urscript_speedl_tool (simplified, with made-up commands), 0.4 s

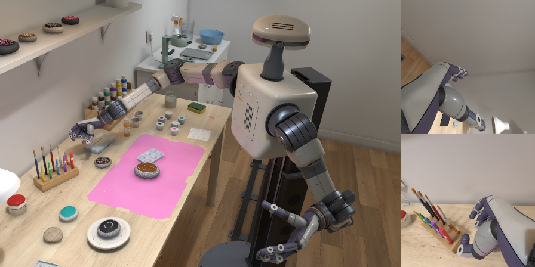R -462 904 1367, -28 69 -66, -92 -1 39, 22, tips 17 21 106, 17 72 108, 7 44 74, -10 40 66, -22 39 59. L 201 628 640, -98 -17 4, 11 -42 90, 96, tips 15 12 123, 21 -106 124, 4 -106 125, -13 -107 122, -28 -104 102. Base. Camera 1030, 4 51 86, 100 -8 0

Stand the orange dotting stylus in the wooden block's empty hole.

right: speedl(in_tool([0.062, -0.081, -0.106, 0.00, 0.00, -0.01]), a=5)
right: rq_move(197)
right: set_thumb([0.000, 0.000, 0.000])
right: set_index([0.000, 0.000, 0.000])
right: set_middle([0.000, 0.000, 0.000])
right: set_ring([0.000, 0.000, 0.000])
right: set_little([0.000, 0.000, 0.000])
left: speedl(in_tool([0.000, 0.000, 0.000, 0.00, 0.00, 0.00]), a=5)
left: rq_move(0)
left: set_thumb([0.000, 0.000, 0.000])
left: set_index([0.000, 0.000, 0.000])
left: set_middle([0.000, 0.000, 0.000])
left: set_ring([0.000, 0.000, 0.000])
left: set_little([0.000, 0.000, 0.000])
set_base([0.000, 0.000, 0.000])
